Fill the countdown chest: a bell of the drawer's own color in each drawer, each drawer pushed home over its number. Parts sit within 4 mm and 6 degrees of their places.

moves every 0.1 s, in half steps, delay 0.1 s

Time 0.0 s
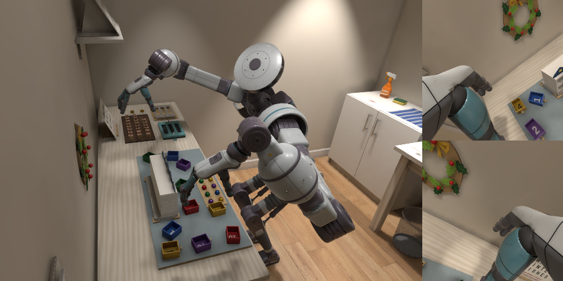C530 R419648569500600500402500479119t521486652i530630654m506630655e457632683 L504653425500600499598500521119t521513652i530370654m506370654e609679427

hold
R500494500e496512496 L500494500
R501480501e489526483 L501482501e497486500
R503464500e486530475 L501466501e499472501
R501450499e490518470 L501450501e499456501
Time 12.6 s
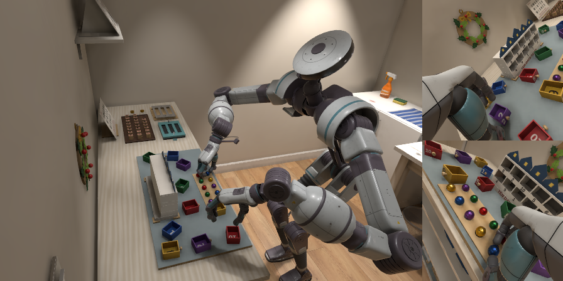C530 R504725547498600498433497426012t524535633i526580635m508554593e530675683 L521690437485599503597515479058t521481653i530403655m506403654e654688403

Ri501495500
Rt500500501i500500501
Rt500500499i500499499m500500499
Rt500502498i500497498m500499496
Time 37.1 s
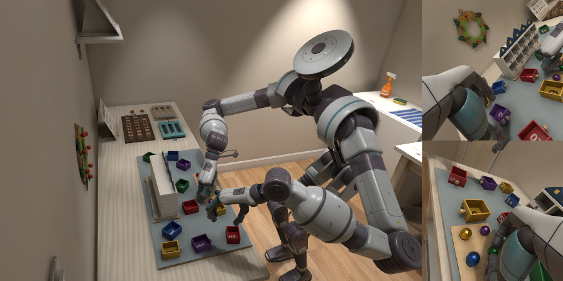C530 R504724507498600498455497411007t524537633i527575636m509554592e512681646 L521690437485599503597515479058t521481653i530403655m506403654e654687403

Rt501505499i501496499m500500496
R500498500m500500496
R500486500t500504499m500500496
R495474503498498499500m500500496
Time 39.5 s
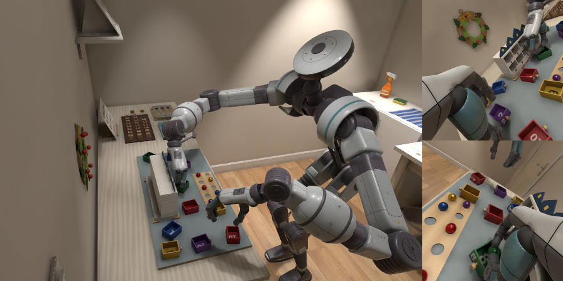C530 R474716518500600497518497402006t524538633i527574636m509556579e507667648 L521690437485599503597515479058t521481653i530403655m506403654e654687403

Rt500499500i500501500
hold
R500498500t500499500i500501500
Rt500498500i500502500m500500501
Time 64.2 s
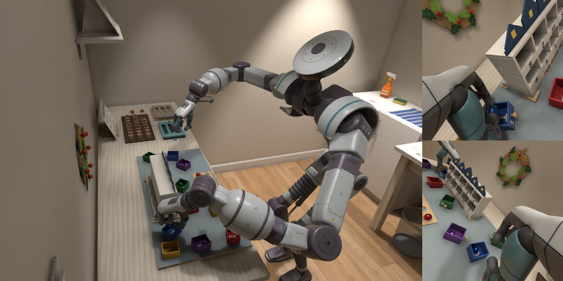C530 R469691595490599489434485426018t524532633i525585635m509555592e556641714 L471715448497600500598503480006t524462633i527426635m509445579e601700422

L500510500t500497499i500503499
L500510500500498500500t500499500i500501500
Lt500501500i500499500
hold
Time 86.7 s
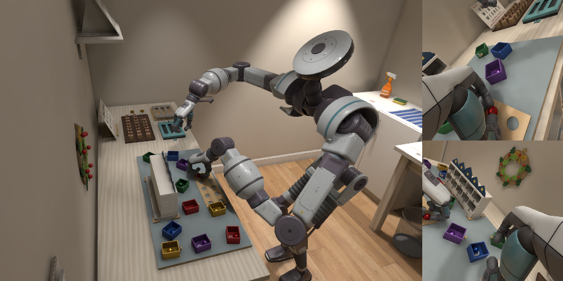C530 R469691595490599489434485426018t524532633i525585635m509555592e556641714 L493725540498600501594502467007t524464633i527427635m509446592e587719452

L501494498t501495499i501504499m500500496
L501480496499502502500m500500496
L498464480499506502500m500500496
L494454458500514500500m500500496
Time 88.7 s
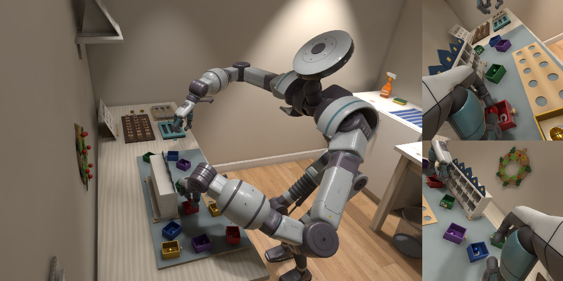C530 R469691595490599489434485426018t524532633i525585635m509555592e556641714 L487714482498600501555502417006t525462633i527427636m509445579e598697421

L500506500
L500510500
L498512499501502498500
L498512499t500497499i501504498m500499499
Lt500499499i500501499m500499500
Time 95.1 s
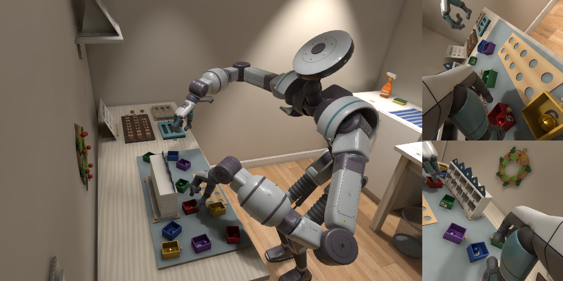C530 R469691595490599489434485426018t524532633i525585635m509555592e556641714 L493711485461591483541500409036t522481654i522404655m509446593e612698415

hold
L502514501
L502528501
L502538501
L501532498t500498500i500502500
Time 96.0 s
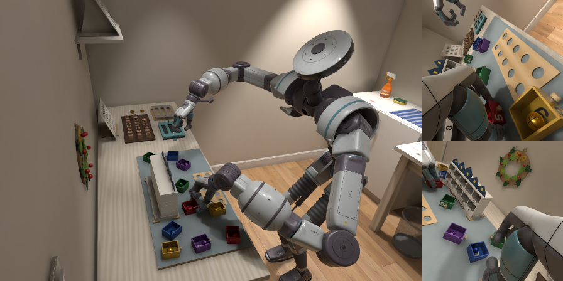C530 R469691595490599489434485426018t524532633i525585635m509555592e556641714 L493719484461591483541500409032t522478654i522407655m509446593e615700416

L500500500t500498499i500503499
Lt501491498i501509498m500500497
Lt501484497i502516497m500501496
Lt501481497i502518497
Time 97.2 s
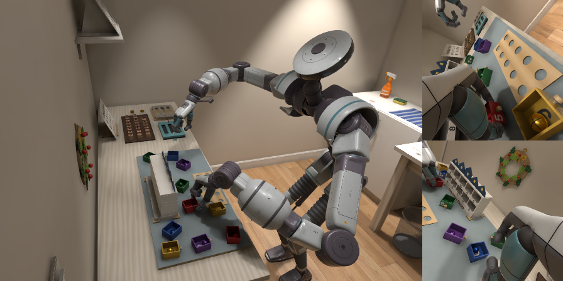C530 R469691595490599489434485426018t524532633i525585635m509555592e556641714 L493716485461591483541500409025t522474653i523411654m509446583e613700416

L477446566497504501500
L469452591500506500500
L464456606500506500500i502518496m500499498
L463458610499506502500
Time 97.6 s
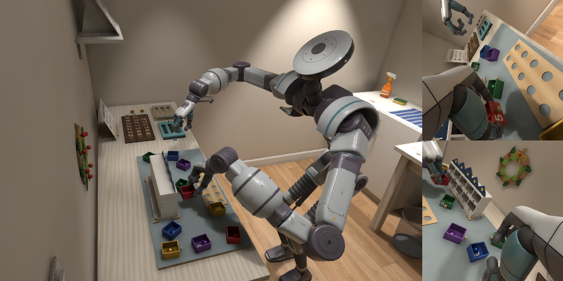C530 R469691595490599489434485426018t524532633i525585635m509555592e556641714 L489706497460590483539500408026t522474653i523411654m509445580e601699421

L463458608499506502500
L462464591499506502500
L461470569499506502500
L464482541
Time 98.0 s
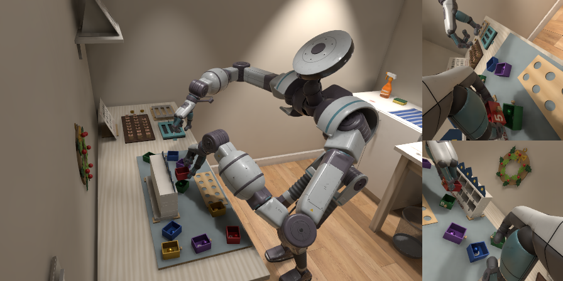C530 R469691595490599489434485426018t524532633i525585635m509555592e556641714 L481698518459590484535499406026t522474653i522411654m509445578e582698433

L470490520
L480496504
L490498499
L496500499
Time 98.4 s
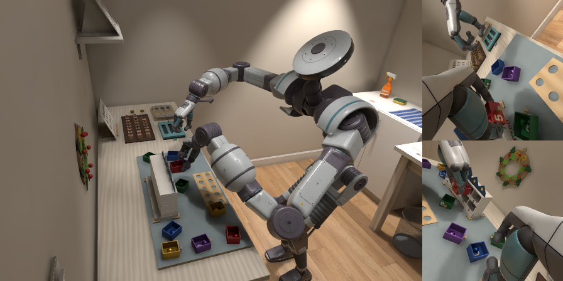C530 R469691595490599489434485426018t524532633i525585635m509555592e556641714 L475695524459590484534499406026t522474653i522411654m509445578e575696439

hold
hold
hold
L499500497502502501500
L495500496
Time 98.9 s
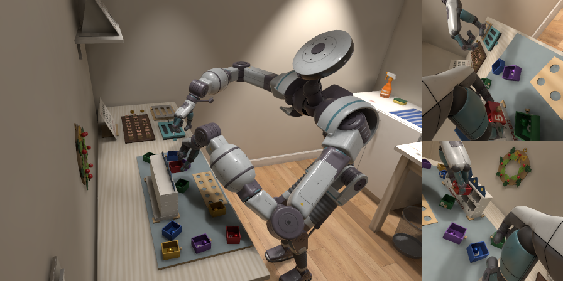C530 R469691595490599489434485426018t524532633i525585635m509555592e556641714 L475695523458590485533499406026t522474653i522411654m509445578e575696439

L491502495502502501500
L490500497502500501500
L489500496
L489500496
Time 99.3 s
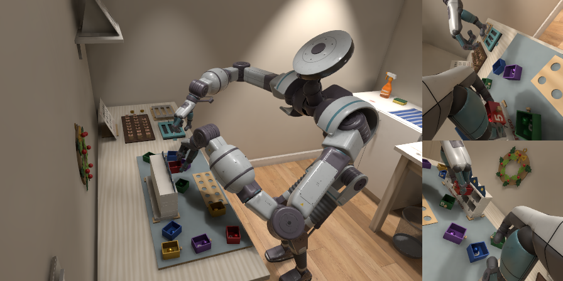C530 R469691595490599489434485426018t524532633i525585635m509555592e556641714 L473695523458590486532501405026t522474653i522411654m509445578e575696439

L489500496
L489500496
L489500496
L489500496
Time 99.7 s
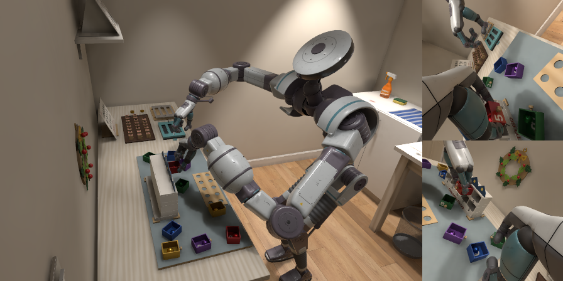C530 R469691595490599489434485426018t524532633i525585635m509555592e556641714 L471695522458590487533501405026t522474653i522411654m509445578e574696439

L489500496
L489498496
L489500496
L489500496
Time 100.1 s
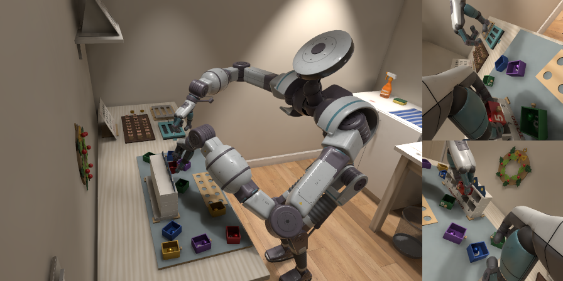C530 R469691595490599489434485426018t524532633i525585635m509555592e556641714 L469695521458590487533501405026t522474653i522411654m509445578e573695440

L489500496
L489498496
L489500496
L490500497
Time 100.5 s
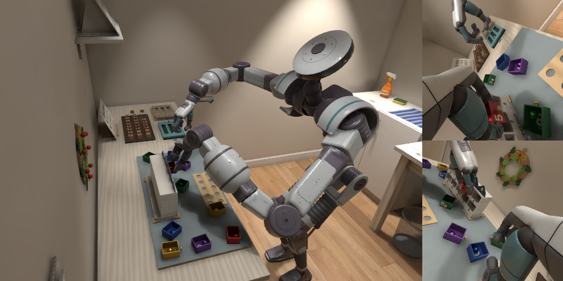C530 R469691595490599489434485426018t524532633i525585635m509555592e556641714 L466695521458590487533501405026t522474653i522411654m509445578e572695440

L492500498
Lt502481496
hold
hold
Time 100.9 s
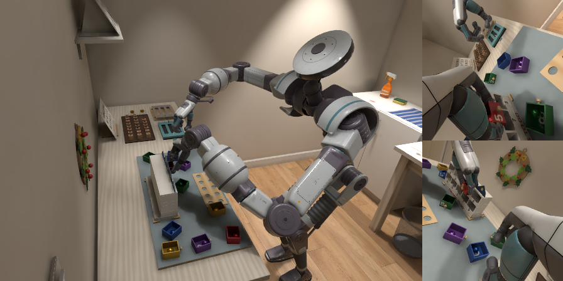C530 R469691595490599489434485426018t524532633i525585635m509555592e556641714 L465695520458590487533501405026t522474653i522411654m509445578e572694440

Lt501491499i501509499
L498500499t499500500i500501500
Lt500501500i500499500
hold
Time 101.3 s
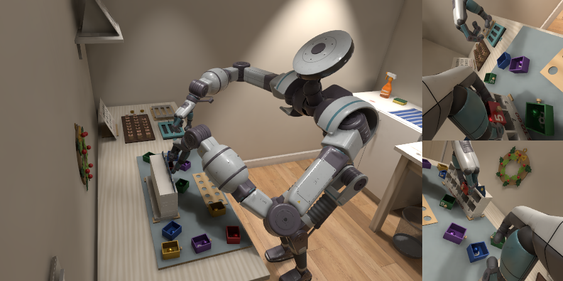C530 R469691595490599489434485426018t524532633i525585635m509555592e556641714 L464695520458590487533501405028t522476653i522410655m509445578e572694441

Lt500500499i500499500
L502500501t500501500
L510500503t500504500i500496500m500500501
L518502504t500505500i500494499m500501507
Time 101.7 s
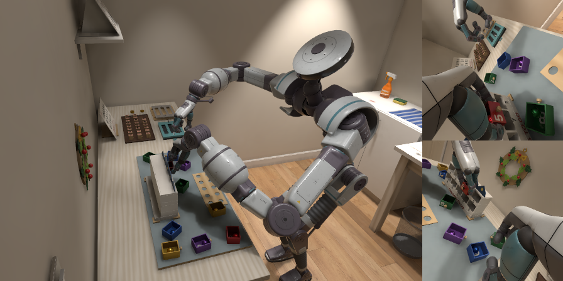C530 R469691595490599489434485426018t524532633i525585635m509555592e556641714 L465695520458590487533501405031t522477653i522408655m509445578e572694441

L530502505500498500500i500495500m500502509
L537500503500496500500t500502500i500498500m500501510
L539500498499492502500m499500507
L537502491497490503500m499499505
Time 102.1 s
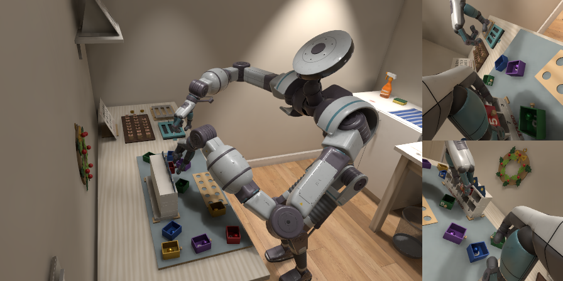C530 R469691595490599489434485426018t524532633i525585635m509555592e556641714 L470695521458590486534501406037t522481653i522402654m509446587e574696439

L533504481496486505500t500499500
L527502475496484505500m500500502e529502476
L519502474496484505500
L511502478497488503500
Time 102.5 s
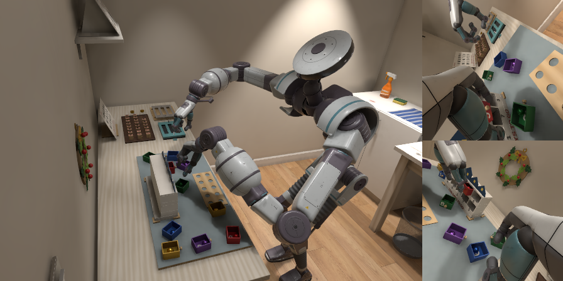C530 R469690595490599489434485426018t524532633i525585635m509555592e556641714 L477696517456588479543500410036t522481653i522403655m508446592e580697435

L497504484497492501500
L483502488
L470500490
L466500489
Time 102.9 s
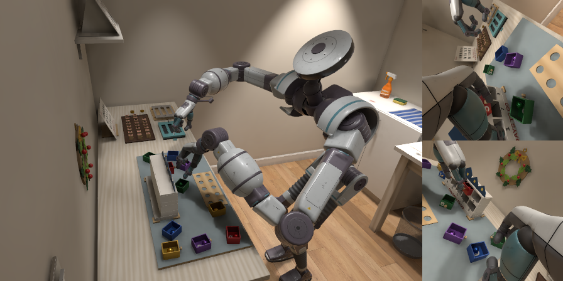C530 R469691595490599489434485426018t524532633i525585635m509555592e556641714 L476696513457587476548500412036t522481653i522403655m508446593e582697433

L468500490
L477500493
L487498496
hold
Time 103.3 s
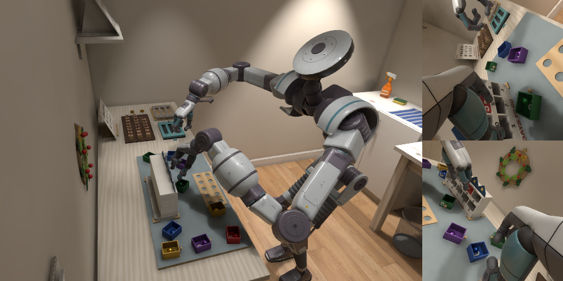C530 R469691595490599489434485426018t524532633i525585635m509555592e556641714 L470696512457587476548500412036t522481653i522403655m508446593e579696435

hold
hold
L509502505500496500500
L517506512502488501500
L520518521503474499500
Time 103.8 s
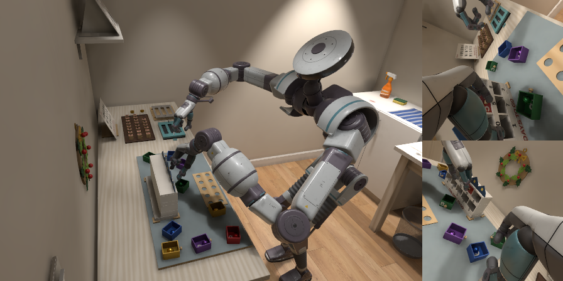C530 R469691595490599489434485426018t524532633i525585635m509555592e556641714 L470696512457587476548500412036t522481653i522403654m508446593e579696435

L518530529503458497500
L516542535504446495500
L515546538506440496500
L514546536506440496500
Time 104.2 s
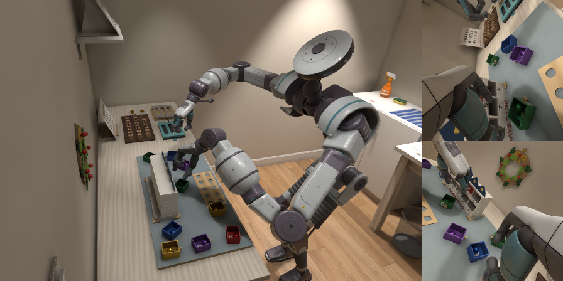C530 R469690595490599489434485426018t524532633i525585635m509555592e556641714 L474701516466588468569500428036t522481653i522403654m508446593e578702441

L512542529505446497500
L508532520503462499500
L505522512500478500500
L503512505
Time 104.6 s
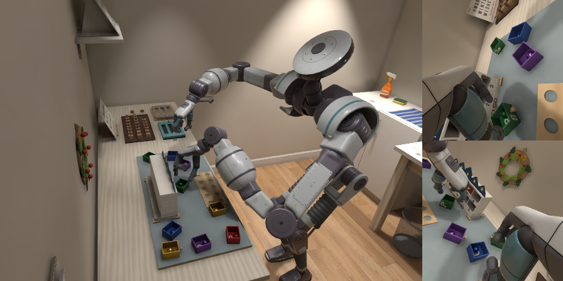C530 R469691595490599489434485426018t524532633i525585635m509555592e556641714 L477710522481591462590501456036t522481653i522403654m508446593e576710453

L503508503500496500500
hold
hold
hold
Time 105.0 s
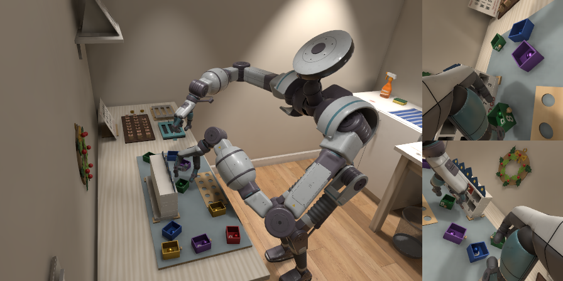C530 R469691595490599489434485426018t524532633i525585635m509555592e556641714 L478712522482591461592501461036t522481653i522403654m508446593e576711455

L504500495505500497500
L508500488511500493500
L516498478520500490500
L520496471525500487500
L517498472525500487500
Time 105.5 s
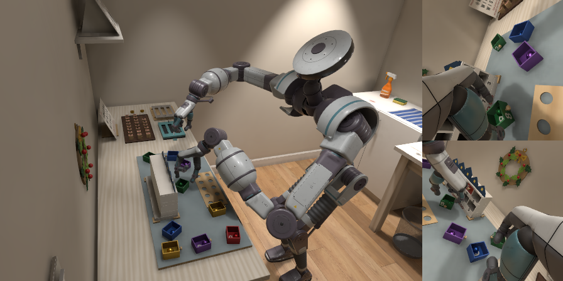C530 R469691595490599489434485426018t524532633i525585635m509555592e556641714 L479711521486594468592500461036t522481653i522403654m508446593e578712453

L512500481518500491500
L505506491510500495500
L503516499
L500520500
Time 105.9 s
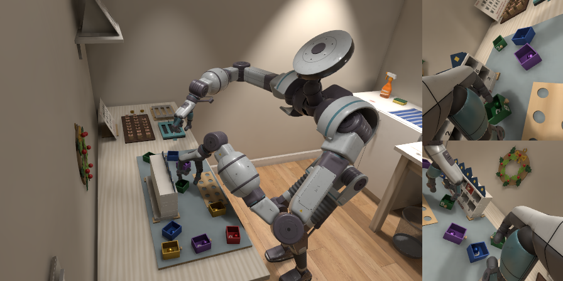C530 R469691595490599489434485426018t524532633i525585635m509555592e556641714 L482712517492598480592500460036t522481653i522403654m508446593e583714451

L500520500
L501514498
L501510498
L502504494
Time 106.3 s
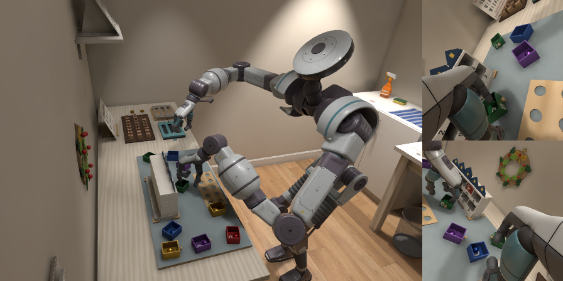C530 R469691595490599489434485426018t524532633i525585635m509555592e556641714 L483715517492598481592499460036t522481653i522403654m508446593e584716451

L504504489
L505504485i499500500
L505504483i499501500
L505506483
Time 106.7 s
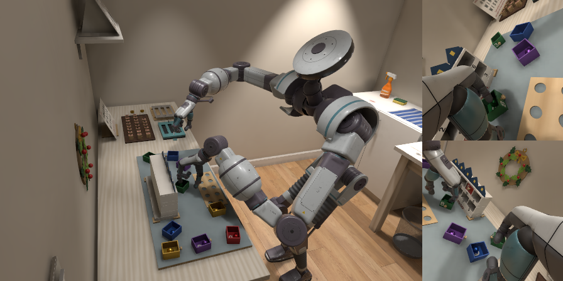C530 R469691595490599489434485426018t524532633i525585635m509555592e556641714 L483716515492598481592500460037t522481653i521402654m508446593e586716450

L507506485
L507508485i500503500
L506508487
L505508491i501504500
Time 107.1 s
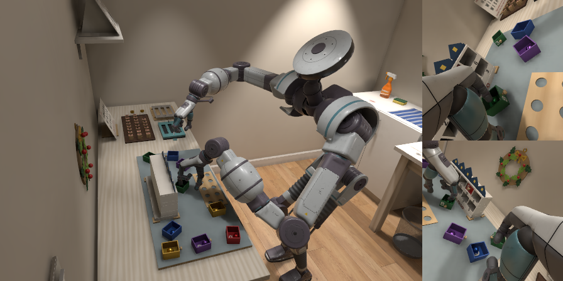C530 R469691595490599489434485426018t524532633i525585635m509555592e556641714 L484716512491598481592500460037t522481653i521401655m508446593e588716447

L501502496
L500486500i500501500
L500474500i500499500
L499468502
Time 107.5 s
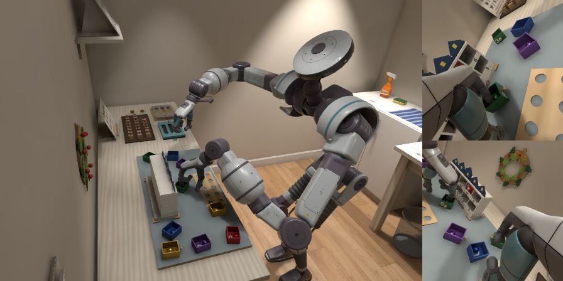C530 R469691595490599489434485426018t524532633i525585635m509555592e556641714 L485716511492598481592499460035t522481653i522404655m508446593e589716447

L497474503498500499500
L491484514493500502500
L485496529486500506500e470486514
L477504545478502510500
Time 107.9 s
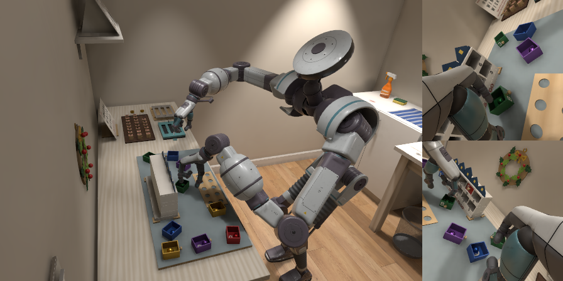C530 R469690595490599489434485426018t524532633i525585635m509555592e556641714 L484711512492597479592499461036t522481653i522403655m508446593e585714447

L472506554473502512500
L475504546477502512500
L484504531485502508500
L492502512492502504500
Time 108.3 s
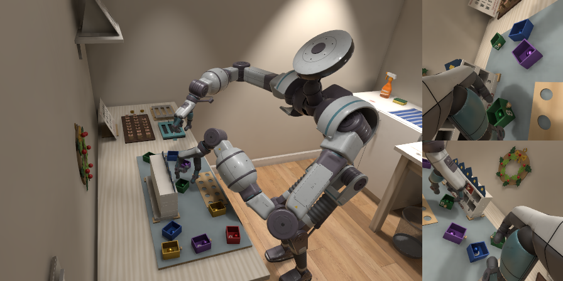C530 R469691595490599489434485426018t524532633i525585635m509555592e556641714 L479712521485592464592499460036t522481653i522403655m508446593e577711453

hold
L499500502
hold
hold
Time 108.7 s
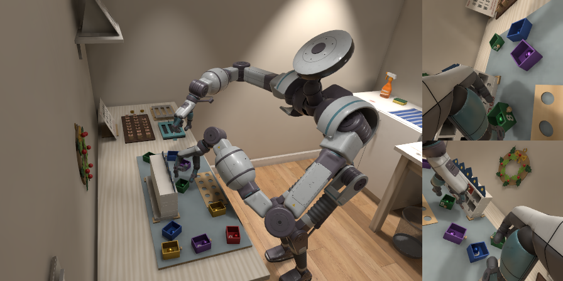C530 R469690595490599489434485426018t524532633i525585635m509555592e556641714 L478712522483591461591499459036t522481653i522403655m508446593e576711454

hold
hold
L502516501
L502530501
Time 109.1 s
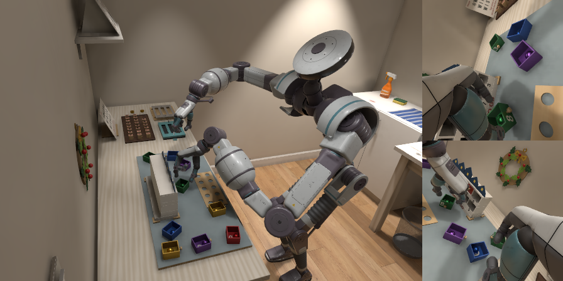C530 R469691595490599489434485426018t524532633i525585635m509555592e556641714 L478712522483591461591500459036t522481653i522403655m508446593e576711455

L503538499
L501532498499498502500t500499500i500502500
L500522500t500495500i500505500
L502512501
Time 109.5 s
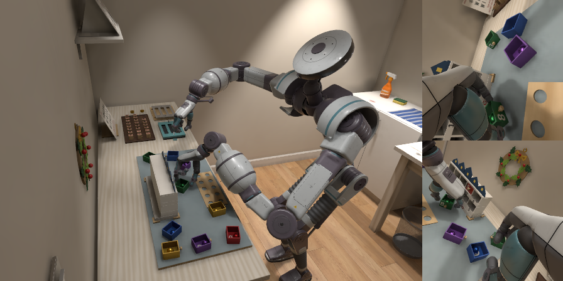C530 R469691595490599489434485426018t524532633i525585635m509555592e556641714 L478719522483591461592500460035t522481653i522404655m508446593e579713455

L500502500i500505500
Lt499497500i500505500
Lt500501500i500501500
Lt501494499i501506499m500500499
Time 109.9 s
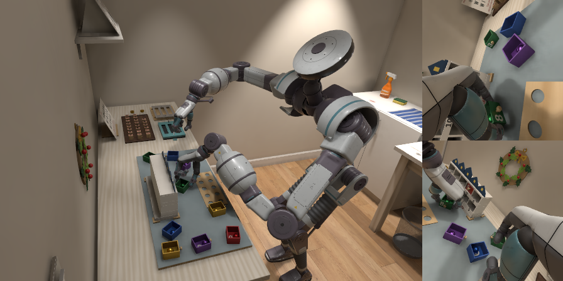C530 R469691595490599489434485426018t524532633i525585635m509555592e556641714 L478719522483590461592500460029t521477653i522409655m508446593e579714455

Lt501487498i501512498m500500496
Lt501481497i502518497
Lm500500496
Lt501481496i503518496m500500496
Lm500500496
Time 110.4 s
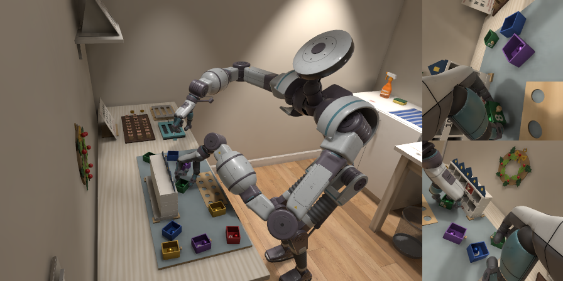C530 R469691595490599489434485426018t524532633i525585635m509555592e556641714 L478719522483590461592500460026t522474653i522411655m508446589e579714455

L501496498i503518496m500500496
L501486498500502500500m500500496
L506472494500504500500
L516458488500510500500m500500496
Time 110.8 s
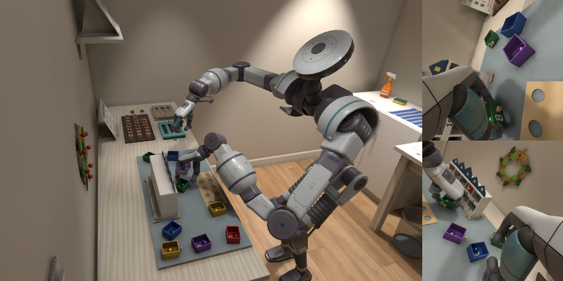C530 R469691595490599489434485426018t524532633i525585635m509555592e556641714 L478718522483590461591500459025t522474653i523411655m508446584e579714454

L531452476500518500500
L546452460500528500500e531474430
L558456445500538500500t502482497m500498498
L565460428500548500500
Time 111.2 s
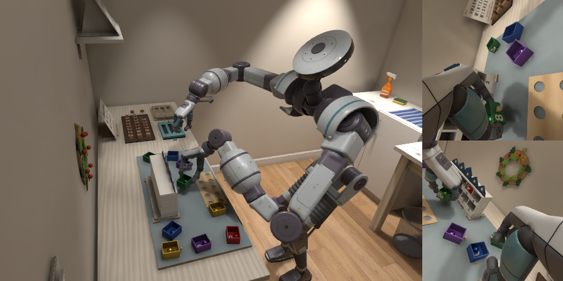C530 R469691595490599489434485426018t524532633i525585635m509555592e556641714 L483710518478590463586500449025t522474653i523411655m508446580e582710447

L557464415501554498500
L541466406501554498500
L517466402501552498500
L499468405503550499500
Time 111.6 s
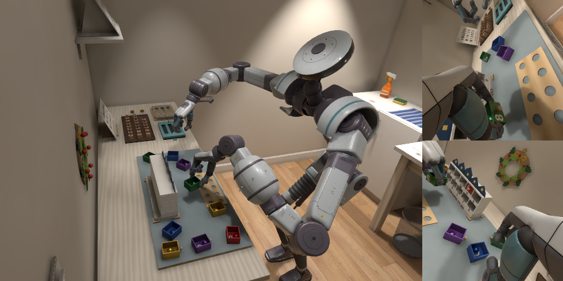C530 R469690595490599489434485426018t524532633i525585635m509555592e556641714 L494702503466590472563500423027t522474653i523411655m508444578e597702426

L483472415503542499500
L475480429502532501500
L472486449500522500500
L476494469
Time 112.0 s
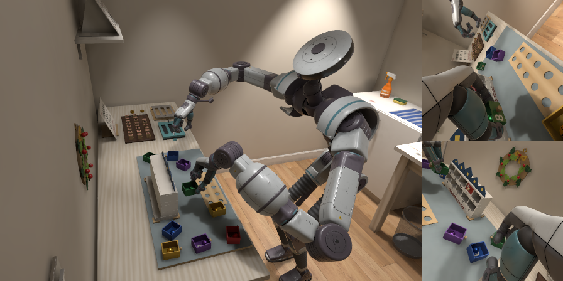C530 R469691595490599489434485426018t524532633i525585635m509555592e556641714 L492696487459590484538500407027t522474653i523411655m508444578e605692415

L483496488
L490500497
L496500499500500500500
hold
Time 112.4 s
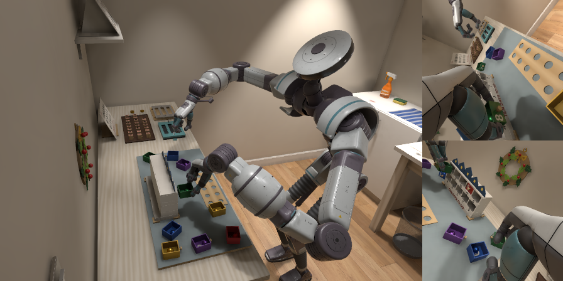C530 R469691595490599489434485426018t524532633i525585635m509555592e556641714 L488695483458590485533500406027t522474653i523411655m508444578e604690414

hold
hold
L496500499
L492498498500502500500
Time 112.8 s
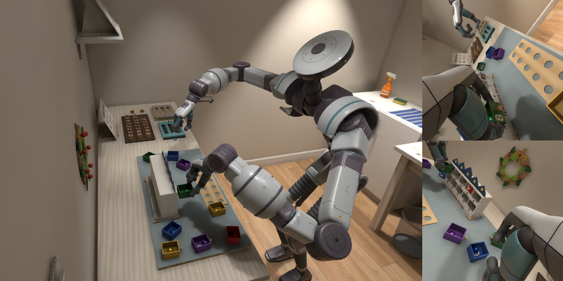C530 R469691595490599489434485426018t524532633i525585635m509555592e556641714 L488695483458590486533500406027t522474653i523411655m508444578e604691414

L490498497
L489500496
L489500496
L489500496
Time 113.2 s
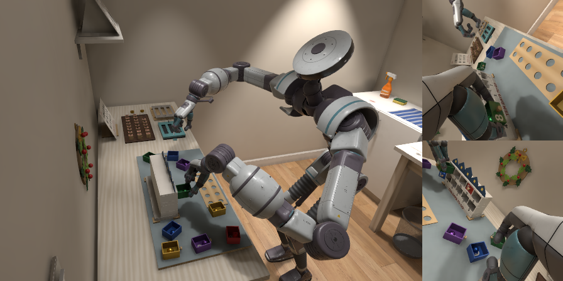C530 R469691595490599489434485426018t524532633i525585635m509555592e556641714 L486695482458590486532500405027t522474653i523411655m508444578e602690415

L490498497
L489500496
L489500496
L489500496
